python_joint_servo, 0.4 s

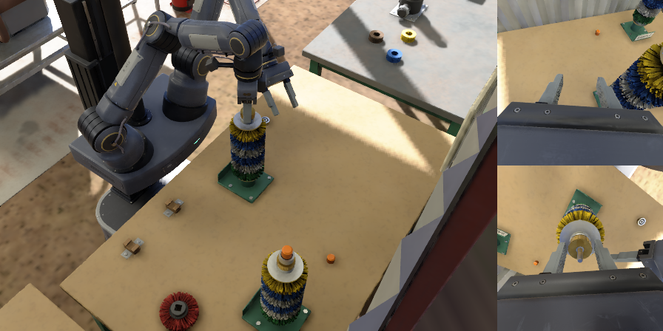R joints -73 63 -101 63 -132 -111 141, 438 0 1027, 0 0 -100, -57 82 0, 46. L joints 85 12 107 123 124 -24 31, 469 140 949, 72 -31 -62, -39 -92 0, 55. Torso joints 346. Base. Camera 971 -731 1894, -37 52 -77, 81 59 0
right.servo_j([-1.282, 1.108, -1.771, 1.101, -2.298, -1.939, 2.469])
right.gripper.move(0.046)
left.servo_j([1.492, 0.212, 1.872, 2.139, 2.156, -0.414, 0.541])
left.gripper.move(0.055)
torso.move(0.346)
base.move(0.000, 0.000, 0.000)

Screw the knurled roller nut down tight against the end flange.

right.servo_j([-1.294, 1.004, -1.604, 1.098, -2.434, -1.867, 1.787])
left.servo_j([1.494, 0.216, 1.880, 2.135, 2.157, -0.423, 0.539])
torso.move(0.344)
